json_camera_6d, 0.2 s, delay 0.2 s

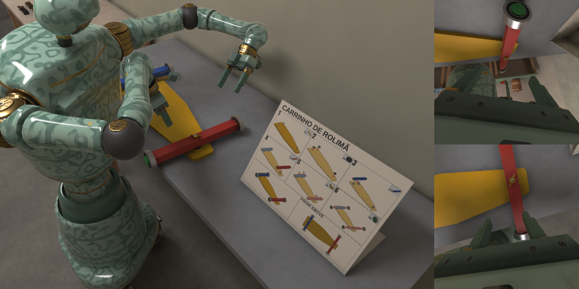R -175 -90 1114, 24 60 76, 54 56 -62, 62. L 41 -207 1217, -48 88 3, 52 31 -80, 96. Base. Camera 1648, 1 -74 -67
{"right": {"position": [-0.175, -0.090, 1.114], "rotation": [0.804, -0.565, 0.189, 0.543, 0.564, -0.622], "gripper": 0.062}, "left": {"position": [0.041, -0.207, 1.217], "rotation": [0.708, 0.366, 0.605, 0.522, 0.306, -0.796], "gripper": 0.096}, "base": [0.000, 0.000, 0.000]}

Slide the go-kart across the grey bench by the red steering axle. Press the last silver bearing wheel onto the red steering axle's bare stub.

{"done": true}
